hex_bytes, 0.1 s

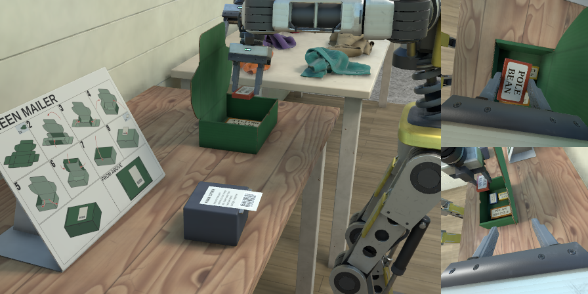R 47 383 1720, -22 71 -67, -95 1 32, 69. L 72 460 1450, -11 95 -29, -93 0 38, 53. Base. Camera 612, 0 40 92, 100 0 0

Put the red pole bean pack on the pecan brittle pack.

8008008008008008006096E68478078147FF7D287D800800800
